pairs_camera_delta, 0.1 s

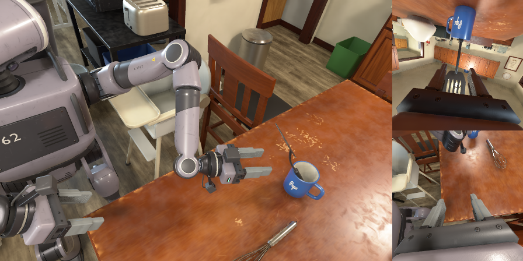R -225 168 523, 54 21 81, 57 62 -54, 60. L 178 85 669, 98 -2 22, -17 -72 67, 50. Camera 703, 7 -68 -73

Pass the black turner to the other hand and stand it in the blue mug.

R: position x=+0 y=+0 z=+0 | L: position x=-36 y=-5 z=-13 rotation rx=+0.1 ry=-0.1 rz=-0.3
